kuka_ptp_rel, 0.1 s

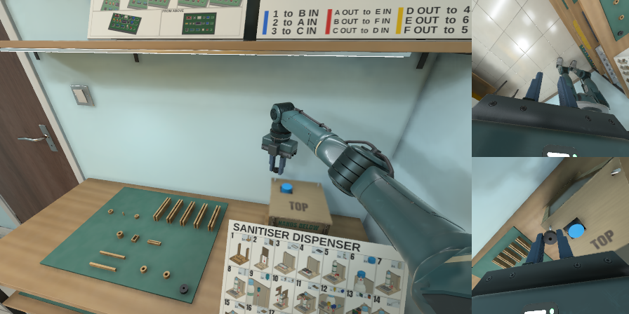R joints 78 33 -57 35 62 -96 -119, 613 -420 269, 0 -1 -100, -90 -43 0, 25. L joints 144 82 -117 125 111 -108 44, 308 350 430, 0 0 -100, 0 -100 0, 31. Torso joints 501. Base. Head -24 30. Camera 112 -37 674, 79 -35 -50, -41 -91 0

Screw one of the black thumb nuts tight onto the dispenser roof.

R: PTP_REL {A1 -0.21, A2 -0.05, A3 0.03, A4 -0.09, A5 -0.03, A6 0.24, A7 -0.04}
R: GRIP(0.0)
